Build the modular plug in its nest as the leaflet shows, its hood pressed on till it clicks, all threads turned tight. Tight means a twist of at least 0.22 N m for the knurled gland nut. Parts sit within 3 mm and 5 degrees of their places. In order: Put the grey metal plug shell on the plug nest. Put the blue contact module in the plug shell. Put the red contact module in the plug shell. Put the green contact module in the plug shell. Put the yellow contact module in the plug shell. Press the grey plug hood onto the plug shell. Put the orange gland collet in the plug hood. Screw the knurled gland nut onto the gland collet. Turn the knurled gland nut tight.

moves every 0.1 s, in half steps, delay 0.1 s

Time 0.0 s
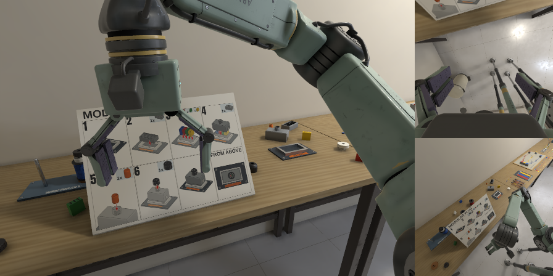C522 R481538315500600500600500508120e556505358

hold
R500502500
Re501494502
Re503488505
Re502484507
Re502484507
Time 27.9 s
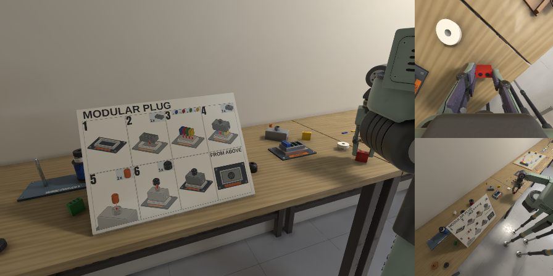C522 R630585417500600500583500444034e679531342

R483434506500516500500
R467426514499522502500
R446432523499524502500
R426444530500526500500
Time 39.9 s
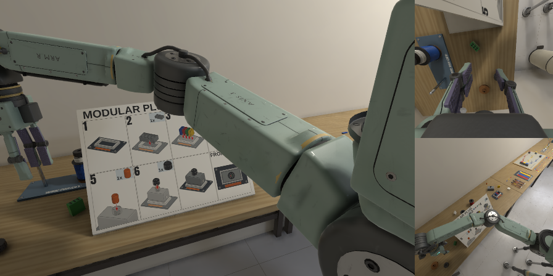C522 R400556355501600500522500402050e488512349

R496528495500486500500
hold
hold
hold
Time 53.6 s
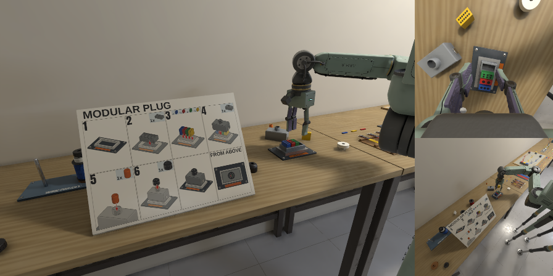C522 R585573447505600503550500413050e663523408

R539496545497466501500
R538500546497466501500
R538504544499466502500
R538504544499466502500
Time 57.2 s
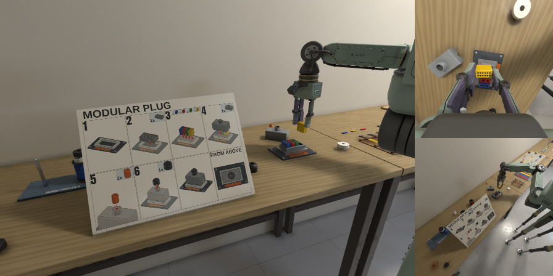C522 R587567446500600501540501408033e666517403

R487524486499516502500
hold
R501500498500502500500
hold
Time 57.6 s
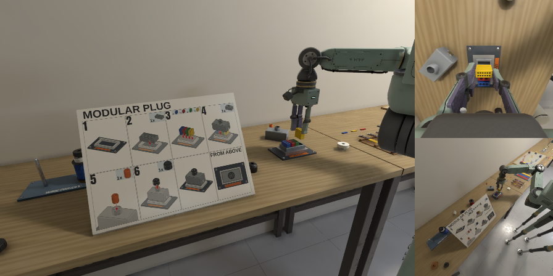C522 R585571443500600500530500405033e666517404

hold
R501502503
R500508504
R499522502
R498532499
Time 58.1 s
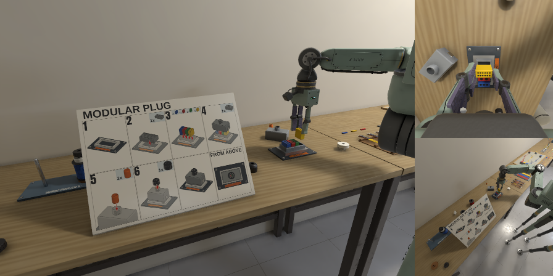C522 R585572443500600500530500405033e666517404

R500530500
R500522500
R500524500
R500526500500500500509
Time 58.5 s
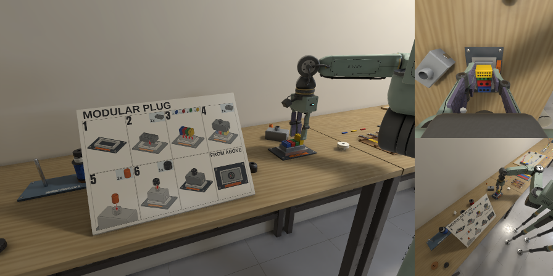C522 R585578443500600500530500405033e666520404

R500522500
R500514500
R500506500
hold
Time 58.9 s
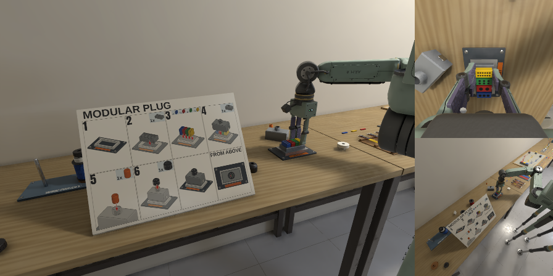C522 R584582443500600500530500405033e666522405

hold
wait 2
R500506500500500500510
R500506500500500500509
hold
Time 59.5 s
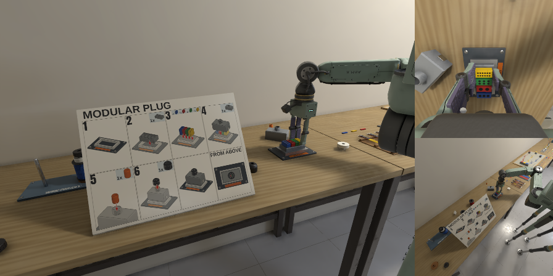C522 R584583443500600500530500405037e666522405

hold
R499486502
R500466504
R490456522500498500500
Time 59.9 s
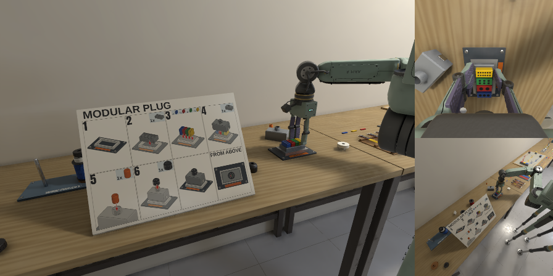C522 R584581443500600500530500405043e666522405

R477458549499496502500
R464466574500496500500
R460480585500496500500
R459488587500496500500
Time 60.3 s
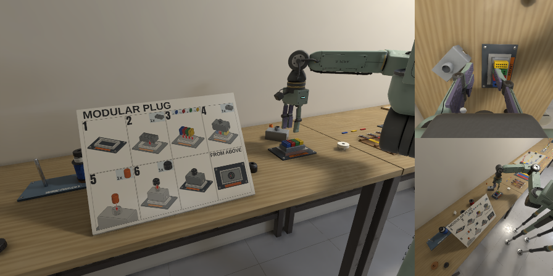C522 R579573455500600500532500405043e660518410

R460494585500496500500
R467498573503496499500
R473500556503496499500
R482500536
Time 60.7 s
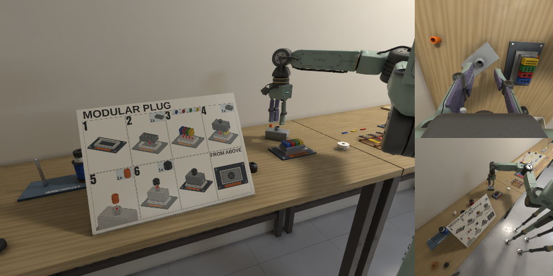C522 R571571472500600499535499406043e646518421

R493502517
R500502504502500501500
hold
hold
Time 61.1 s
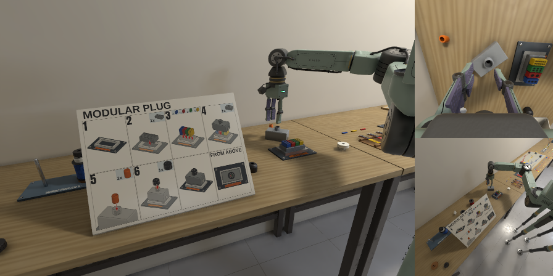C522 R569572475500600500536500407043e642519423

R513516493
R524532486
R519540490
R506540497500500500474
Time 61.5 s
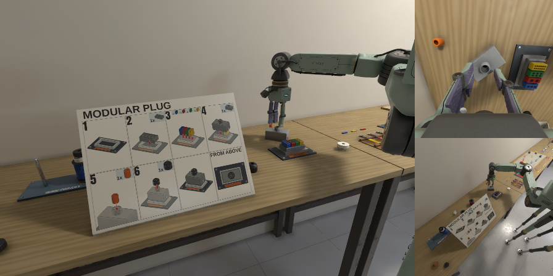C522 R573576474500600500536500407043e645520422

R500528500
R500512500
hold
R500500500
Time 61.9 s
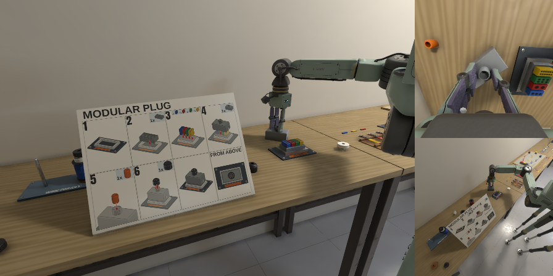C522 R573581474500600500536500407027e647523421

hold
hold
R500500500500500500493
R500500500500500500504
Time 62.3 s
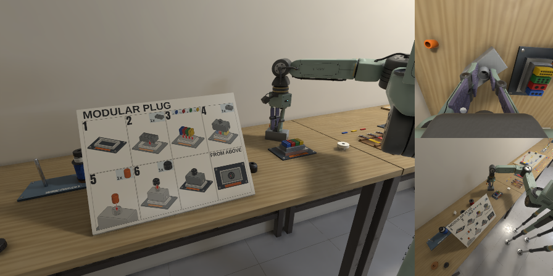C522 R573581474500600500536500407023e647523421

hold
hold
R500484500500494500500
R501466498500488500500
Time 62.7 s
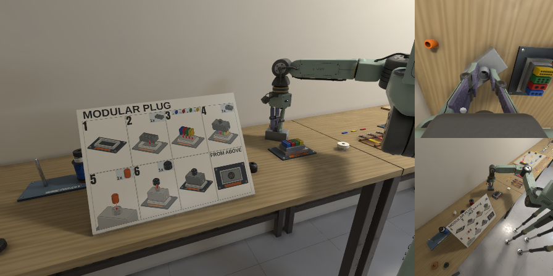C522 R573581473500600500536500407023e647523421

R501452494500480500500
R502446488500474500500
R503442479500470500500
R505444466500468500500
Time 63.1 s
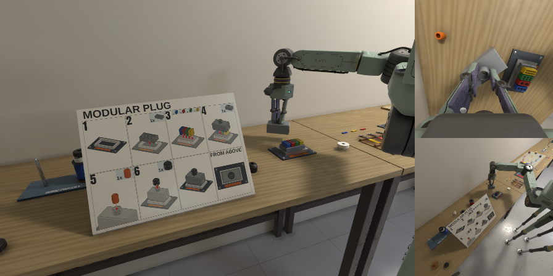C522 R573570472500600500551500414023e647519420

R507456454500466500500
R509468446500466500500
R511482440498468499500
R508494436498468499500
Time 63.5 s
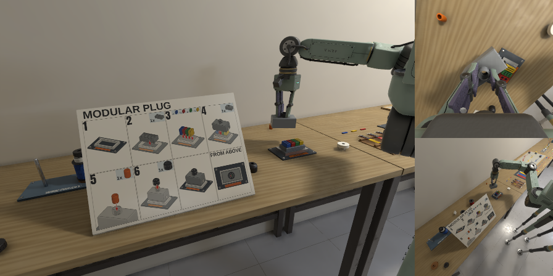C522 R575561461500600501571501430023e651515416

R508502436498466499500
R510506437498468499500
R510512441500470500500
R508518448499472502500
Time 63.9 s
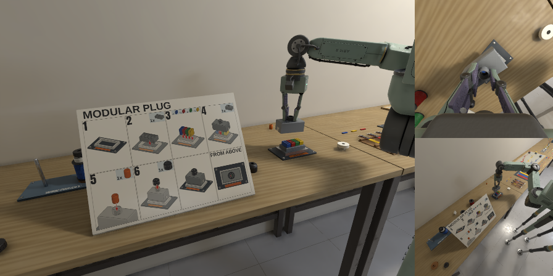C522 R577562447500600501586500450023e657516412

R505524466497478501500
R501524482498484499500
R499514493
R501504498500498500500
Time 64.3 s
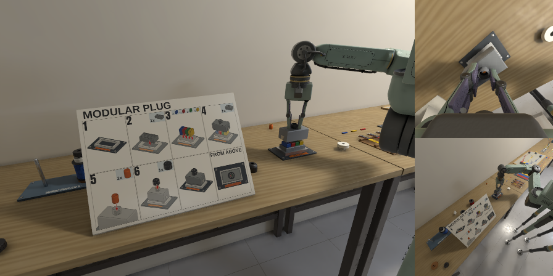C522 R578567440500600500593500463023e661520409

hold
hold
R500520500
R500538500
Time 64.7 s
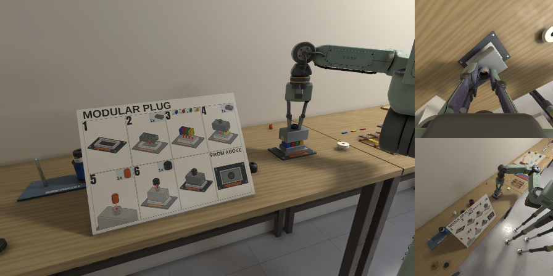C522 R578567440500600500593500464023e662521409

R500532500
R500518500500498500500
R500510500
R500508500
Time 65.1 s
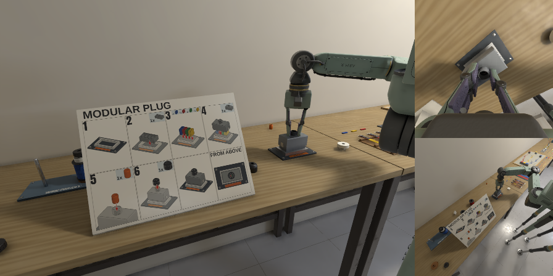C522 R578574440500600500593500464023e662524410

hold
R500504500
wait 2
R500514500
R500522500
R500528500
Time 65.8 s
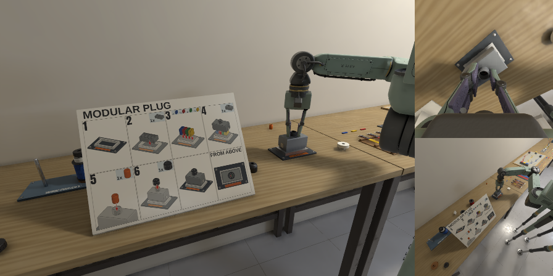C522 R578574440500600501593500464023e662524410

R500534500
R500538500
R500540500
hold
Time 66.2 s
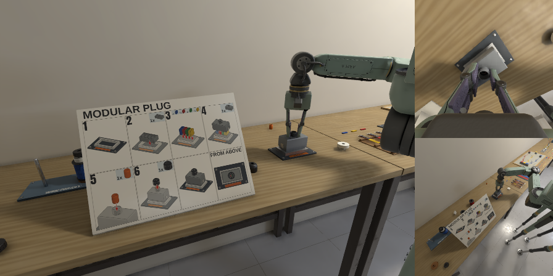C522 R578574440500600501593501464023e662525410

R500538500
R500522500
R498508499
R498504499
hold
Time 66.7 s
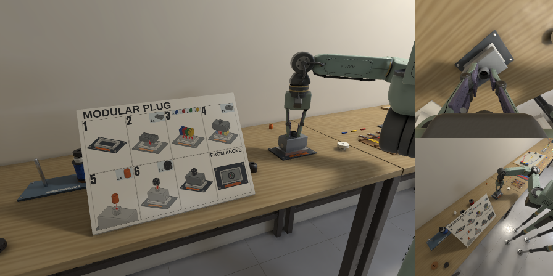C522 R578574440500600500593500464023e662525410

hold
R500504500500500500510
hold
hold
hold
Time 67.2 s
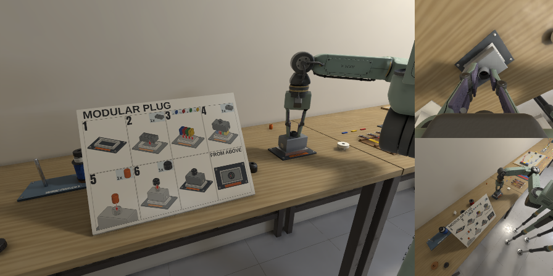C522 R578574440500600500593500464026e662524410

hold
hold
R500494500
R499472502
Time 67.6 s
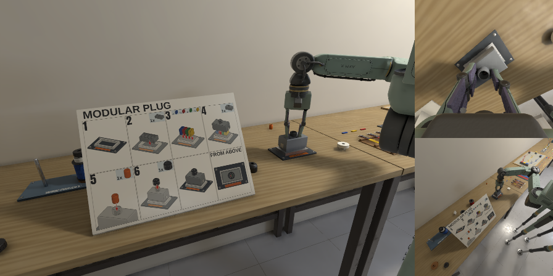C522 R578574440500600500593500464033e662524410

R496464523
R494472561
R492486589
R489496602
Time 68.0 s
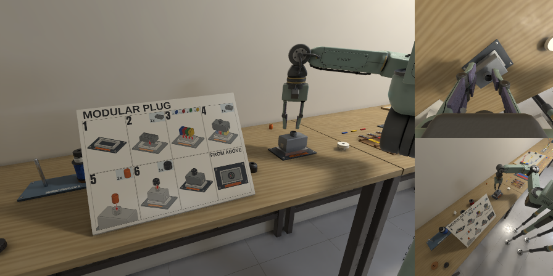C522 R577568449500600500593500464033e659522412

R488498605
R489500606
R489502606
R489504606
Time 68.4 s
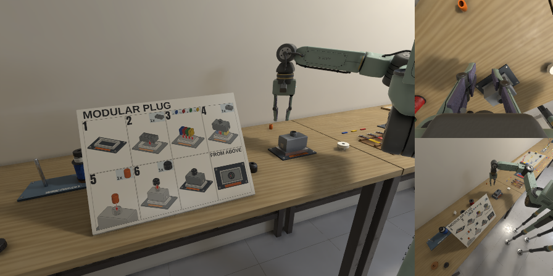C522 R574568472500600499593500464033e649522420

R489508606
R489514606
R489524599
R490538588
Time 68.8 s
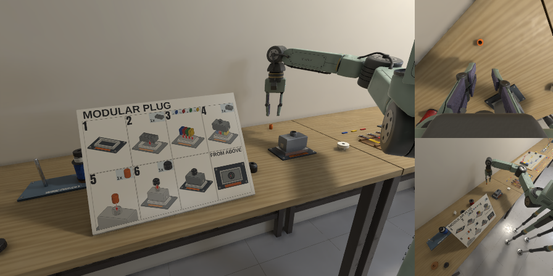C522 R572570494500600499593500464033e634523428

R494546565
R498546537
R498532517
R499516506
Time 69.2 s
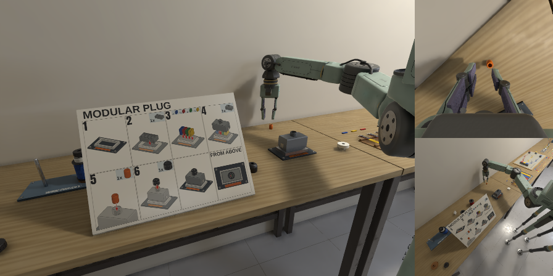C522 R571579506500600499593500464033e622527432

R499504502
hold
hold
R509506496
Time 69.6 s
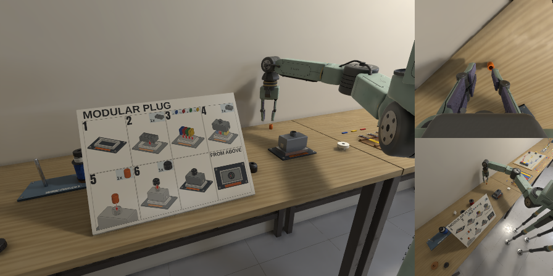C522 R571580507500600500593500464033e622528433

R520514493
R520520493
R515522494
R506524497
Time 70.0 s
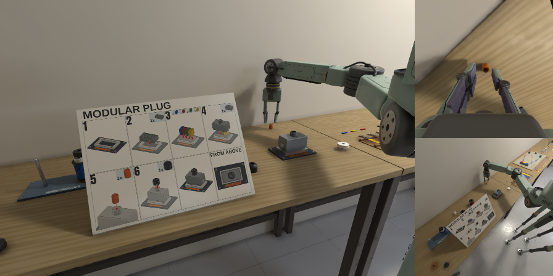C522 R574583505500600500593500464033e626529432

R503524499500500500481
R500518500
R500508500
R500502500
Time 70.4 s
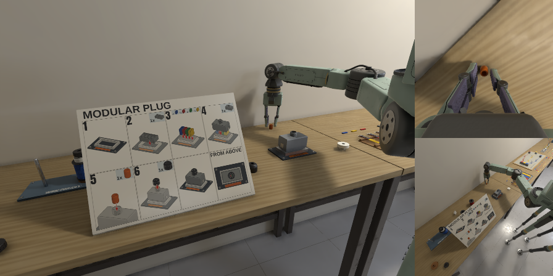C522 R575587505500600500593500464024e627532432

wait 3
R500500500500500500497
R500500500500500500497
R500500500500500500497
R500500500500500500497
R500488500
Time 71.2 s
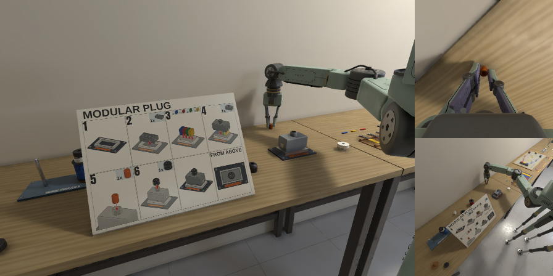C522 R575587505500600500593500464016e627532432

R500468500500498500500
R501446494
R500426484500496500500
R501418469500494500500
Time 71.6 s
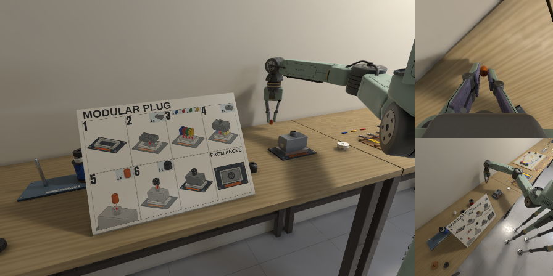C522 R575579504500600500594500465016e627528431

R503418454
R505430437497496501500
R503446420497494501500
R505462409500494500500
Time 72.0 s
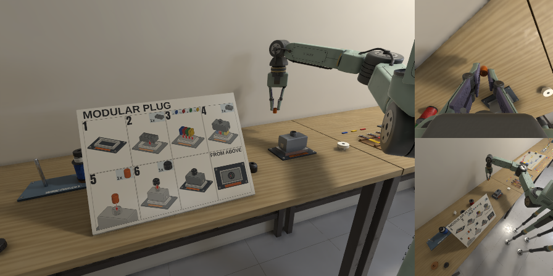C522 R575562493500600500595500469016e633520427

R506476403498494499500e559466460
R506490398e555470459
R504498397497496501500e554486461
R504502397497494501500
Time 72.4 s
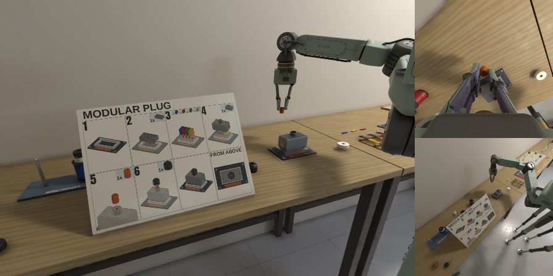C522 R577558472500600501596500473016e646513419

R504504397497494501500
R505510404497496501500
R505516409497496501500
R504522427497496501500
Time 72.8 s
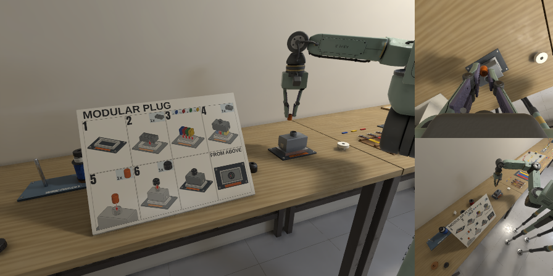C522 R578559450500600501597500477016e657513411

R501526448497496501500
R500522470
R500512488
hold
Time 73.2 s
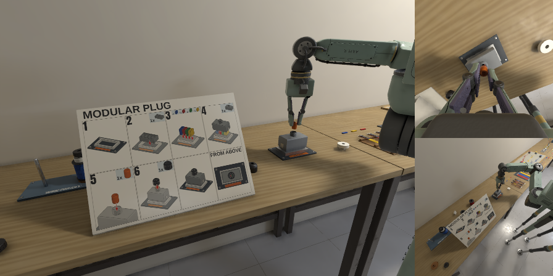C522 R578564441500600500598500479016e661515407

hold
hold
R500508500
R499516502
R499518502
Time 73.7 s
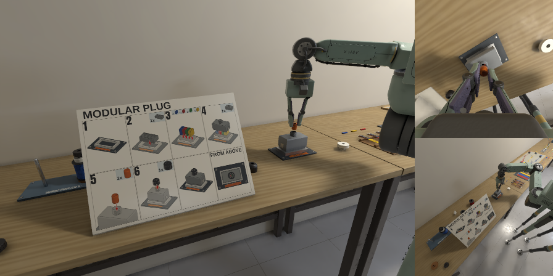C522 R578564441500600500598500479016e662516408

R500518500
R500522500
R500524500
hold
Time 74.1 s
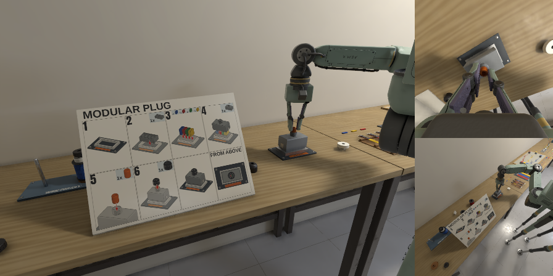C522 R578569441500600500598500479016e662518408

R500504500
hold
hold
R500502500500500500511
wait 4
